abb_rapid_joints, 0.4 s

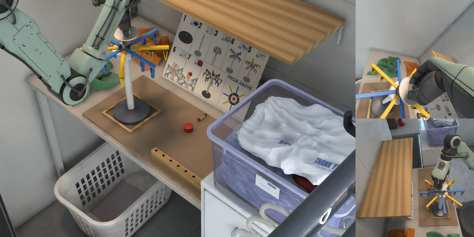R joints -20 17 121 31 -111 -36, 485 261 395, 1 -1 -100, 27 96 -1, 18, tips 20 35 149, 30 71 150, 8 73 149, -13 52 67. Torso joints 840. Camera 22 -1264 1437, 28 68 -68, 91 -41 -3
MoveAbsJ [-19.7,17.1,121.2,30.9,-111.1,-36.2], vmax, fine, tool0;
g_MoveTo 17.9;
Set_thumb [19.9,35.2,148.6];
Set_index [30.3,71.5,149.6];
Set_middle [8.1,72.9,149.5];
Set_ring [-13.5,52.1,67.3];
Set_torso [840.0];

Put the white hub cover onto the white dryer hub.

MoveAbsJ [-21.0,14.5,120.8,30.2,-108.3,-36.5], vmax, fine, tool0;
g_MoveTo 3.3;
Set_thumb [19.9,48.2,144.6];
Set_index [30.3,66.5,147.6];
Set_middle [7.1,65.9,146.5];
Set_ring [-13.5,52.1,67.4];
